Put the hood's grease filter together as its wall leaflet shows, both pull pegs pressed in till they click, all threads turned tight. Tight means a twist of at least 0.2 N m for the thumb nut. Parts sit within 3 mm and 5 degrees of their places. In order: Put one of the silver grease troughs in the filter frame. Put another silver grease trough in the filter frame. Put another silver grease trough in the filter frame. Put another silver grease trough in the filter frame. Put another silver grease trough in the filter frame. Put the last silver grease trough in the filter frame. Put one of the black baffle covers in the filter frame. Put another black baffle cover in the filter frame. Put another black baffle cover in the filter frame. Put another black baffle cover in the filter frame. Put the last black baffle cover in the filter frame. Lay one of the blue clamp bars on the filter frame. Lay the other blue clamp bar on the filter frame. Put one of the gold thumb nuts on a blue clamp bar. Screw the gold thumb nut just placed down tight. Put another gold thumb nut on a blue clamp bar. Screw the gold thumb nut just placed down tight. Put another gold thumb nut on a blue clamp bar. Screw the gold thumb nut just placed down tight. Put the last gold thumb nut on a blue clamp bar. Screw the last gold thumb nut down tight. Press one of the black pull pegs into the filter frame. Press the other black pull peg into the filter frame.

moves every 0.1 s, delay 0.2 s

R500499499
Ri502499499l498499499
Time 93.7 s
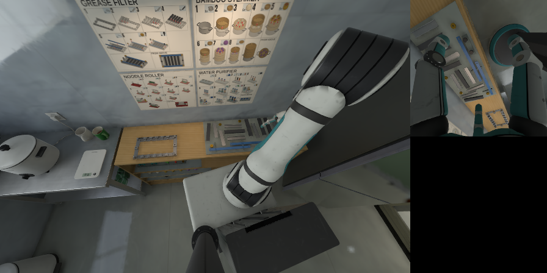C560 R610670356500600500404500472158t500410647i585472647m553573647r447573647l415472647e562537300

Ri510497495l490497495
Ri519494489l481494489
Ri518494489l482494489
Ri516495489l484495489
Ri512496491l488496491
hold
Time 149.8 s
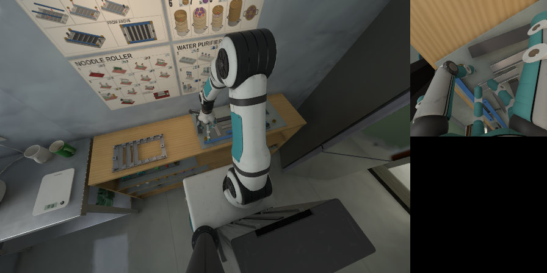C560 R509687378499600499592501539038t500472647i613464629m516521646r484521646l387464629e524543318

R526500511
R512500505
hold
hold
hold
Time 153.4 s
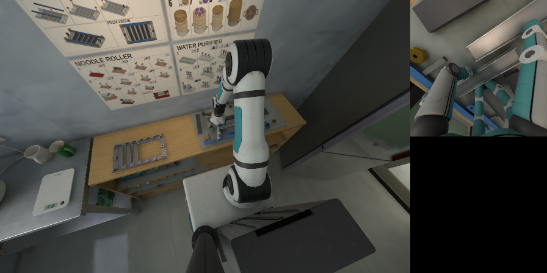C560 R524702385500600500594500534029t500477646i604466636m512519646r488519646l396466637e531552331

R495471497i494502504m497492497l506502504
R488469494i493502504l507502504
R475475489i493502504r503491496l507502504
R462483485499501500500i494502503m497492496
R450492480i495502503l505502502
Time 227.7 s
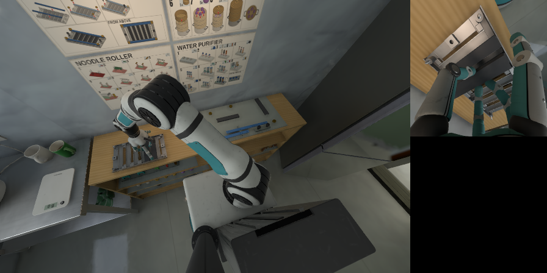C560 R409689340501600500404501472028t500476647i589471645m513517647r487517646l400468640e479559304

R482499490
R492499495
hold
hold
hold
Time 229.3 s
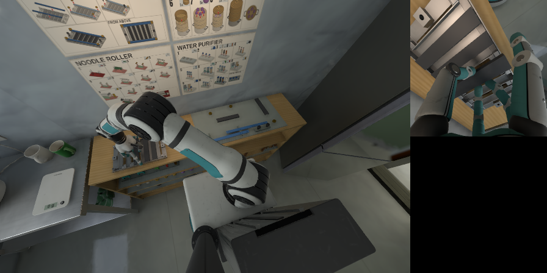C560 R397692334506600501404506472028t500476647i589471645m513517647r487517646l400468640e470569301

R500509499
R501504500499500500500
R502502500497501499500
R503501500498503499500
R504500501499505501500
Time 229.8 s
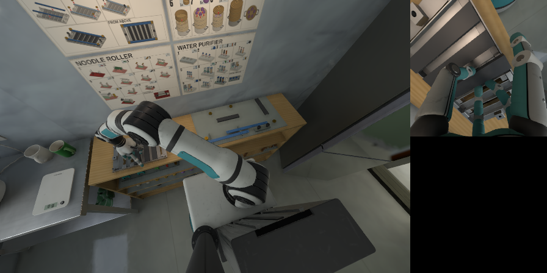C560 R396699334513599499405512471028t500476647i589471645m513517647r487517646l400468640e465577302

R503499502498503504500
R502499502497501506500
R499500502498499502500
R496501502501499497500t500514493m499491497r499490497
R497502501504499496500
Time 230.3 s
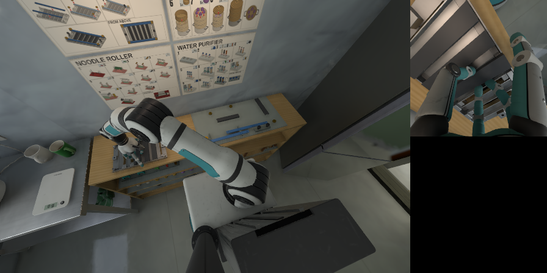C560 R397699335508600495404507474028t500476647i589471645m513517647r487517646l400468640e467576304

R499502500505499498500
R503501501504498500500
R506500502502496501500
R506500501500498504500
R504501500500500507500
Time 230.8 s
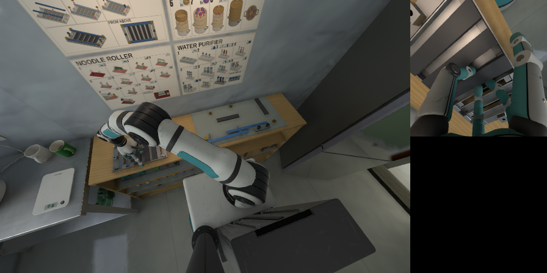C560 R396701335513599501405512472028t500476647i589471645m513517647r487517647l400468640e465579303

R503501498501501506500
R502500497t500510495m499493497r501494497
Rt500504498m500497499r500498499
R500499498t500499500m501500500r500501500
Rm501501500
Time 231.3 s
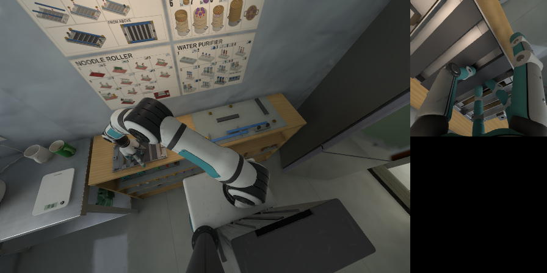C560 R397702335505600502404506472029t500476647i589471645m513518647r487518647l400468640e467574302

R501499499r499500500
Rt500500499m501501500r499501500
Rt500497500m502503500r497502500
Rt500496500m503503500r497503500
Rt500497500m502502500r498502500
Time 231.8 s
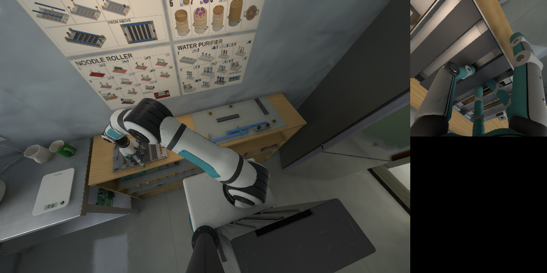C560 R397702335505600502404506472034t500474647i589471645m514520647r486520647l400468640e467575302

hold
hold
R502495500
R502489500500500501500
R503479501499499502500i502499499l499500499
R507471503499497503500t500501500i512496493l494498495
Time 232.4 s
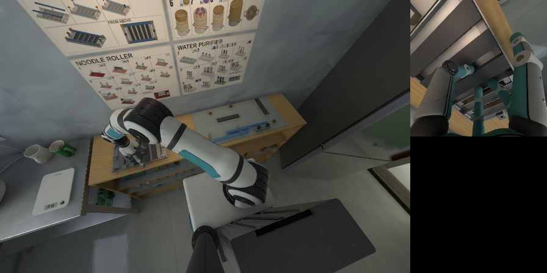C560 R397700335505600502404505472039t500471647i589471645m516522647r484521647l400468640e468573302

R518471511499492504500t500502500i513495492l493498495
R532478520499486503500i513496492l491497493
R544486529499479501500i512496491m500500499l492497493
R551492534499475500500i510497492l494498495
R554494536500474500500i507497494
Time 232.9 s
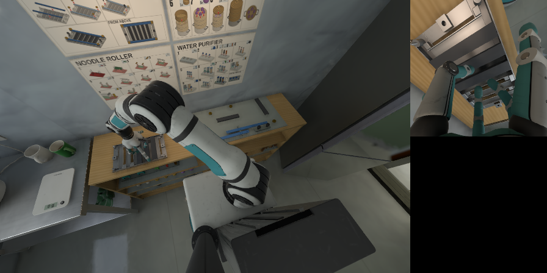C560 R409688343500600500412500452038t500473647i605466636m516522647r484521647l391465633e478560305

R554494536500474500500l497499497
R553495534500474499500i502499498
R550496532501476499500
R539496525501482500500
R526496516500488500500
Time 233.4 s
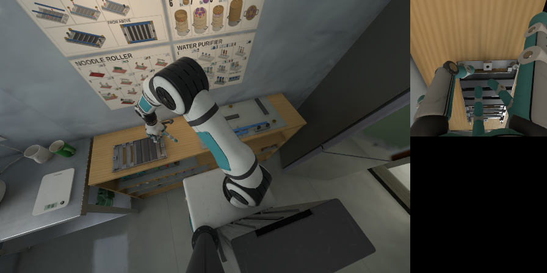C560 R437686361500600499443499418038t500473647i612463630m516522646r484521647l388464629e492553312

R513498507500493499500
hold
R501499500501500500500
hold
hold
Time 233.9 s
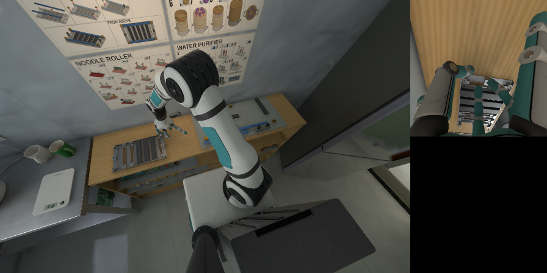C560 R444685366500600500454500411038t500473647i612463630m516522646r484521647l387463629e496552314

R510499503500501500500
R521499507500503500500
R538499514500505500500
R553499519500507500500
R562499523500508500500
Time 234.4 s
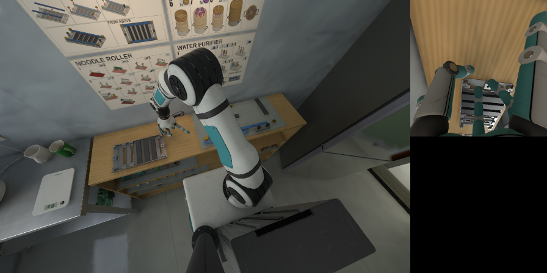C560 R450685368500600500451500413038t500473647i612463630m516522646r484521647l387463629e498551314

R564499524500509500500
R565500524500509500500
R565500525500508499500
R565499525501508499500
R565499524501508499500
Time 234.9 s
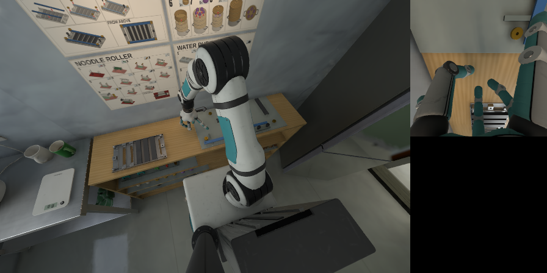C560 R483686380499600499438499421038t500473647i612463630m516522646r484521647l387463629e512547319

R566499524500509499500
R566500525500509499500
R565500525500508499500
R565500524500508499500
R565499524501509500500
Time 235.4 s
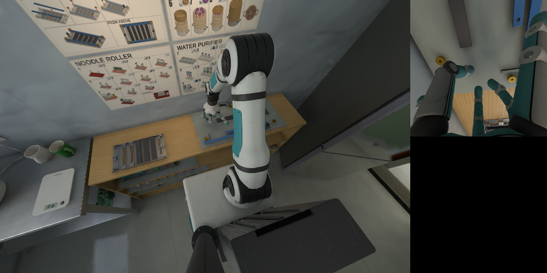C560 R521686395500600499426499433038t500473647i612463630m516522646r484521647l387463629e530548327

R565499525501509500500
R565499525500508499500
R565500524500508499500
R565500524501509499500
R564500524501509499500
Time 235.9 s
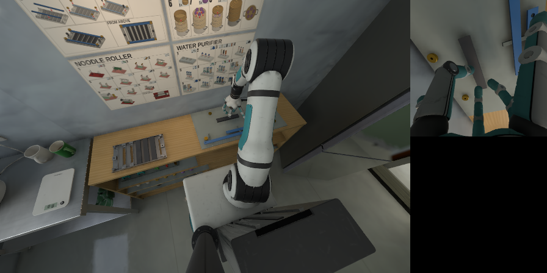C560 R552686406499600499417499444038t500473647i612463630m516522646r484521647l387463629e543553332

R564500524500509499500
R564499524500508499500
R564499524501508499500
R564499524501509500500
R562500523500509500500
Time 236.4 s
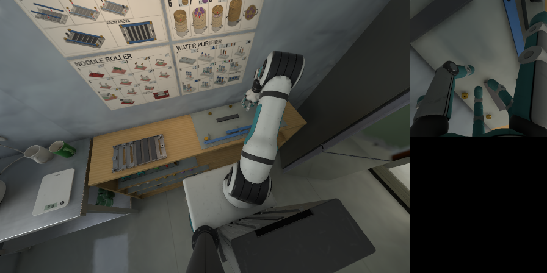C560 R591686420500600500408499460038t500473647i612463630m516522646r484521647l387463629e562567340

R556500521500507499500
R542499516501505499500
R527498510501504499500
R512498504
R503499501
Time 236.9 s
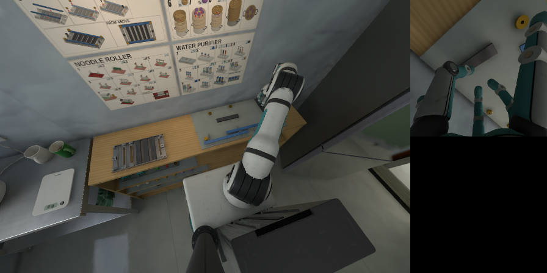C560 R616687430499600499404499471038t500473647i612463630m516522646r484521647l387463629e574586345

hold
hold
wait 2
R498498499
R497498499
hold
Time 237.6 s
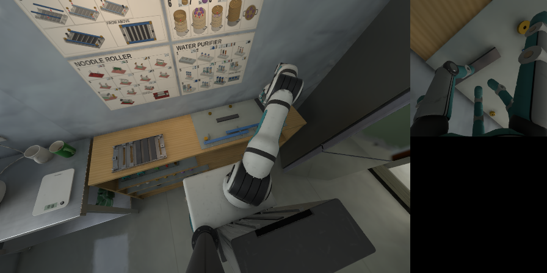C560 R617687431500600500404500472038t500473647i612463630m516522646r484521647l387463629e574587345

hold
hold
R500506498
R500515498
R500524499
R499528500
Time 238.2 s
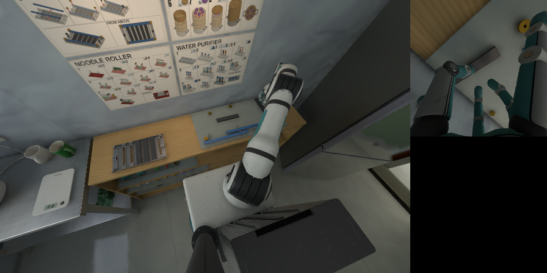C560 R617689431500600500404500472038t500473647i612463630m516522646r484521647l387463629e575589346

R499526499
R499520499
R500512498
R500507498
R500502499
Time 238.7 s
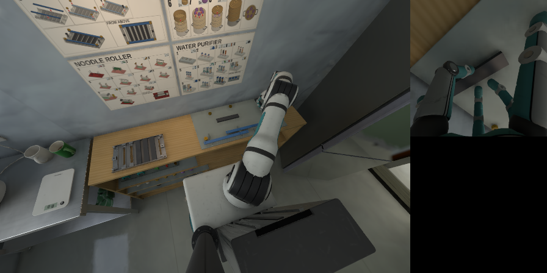C560 R617702431500600499404500472038t500473647i612463630m516522646r484521647l387463629e576596348

hold
hold
R499499499t500502500m499499500r501498500
Rt500505500m497497500r503496500
Rt500505500
Rt500505500m497496500r504495500
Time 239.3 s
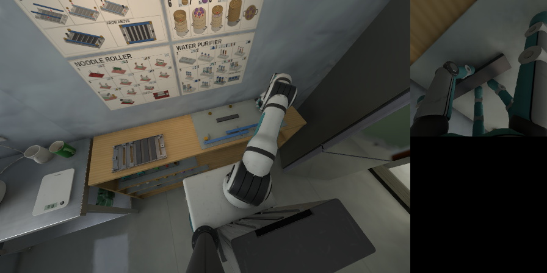C560 R617703431500600500404500472035t500475647i612463630m515521646r485521647l387463629e576597348

Rt500502499m500499500r502498499
Rt500506497i499500501m498496498r504495497l502501502
Rt500510495i496501503m496493496r505492495l506502505
Rt500512494i493503506m495492495r506491495
Rl506502505
R500496498i494502505m495492496r505491495l506502505
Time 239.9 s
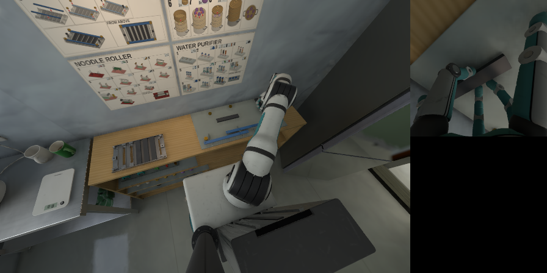C560 R617703431500600500404500472030t500477647i611464631m514519646r487519647l389464631e576597348

R500491497i494502505l506502505
R500482498i494502504m496492497l506502504
R498474497i494502504m497492497r504491496l506502504
R494469492i495501503l507502504
R487468487i494502503m497492496l507502504
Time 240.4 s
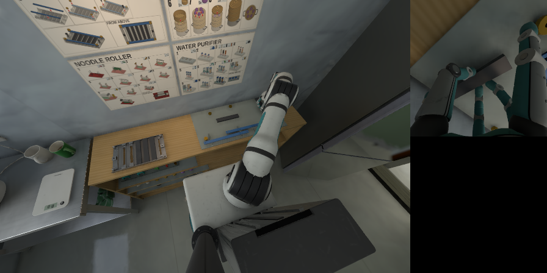C560 R617700430500600500404500472029t500478647i602467639m513519646r488519646l398467638e575594347

R473474484
R459482482i496502502l505502503
R447491479i495502502l504501502
R439497476
R436500474
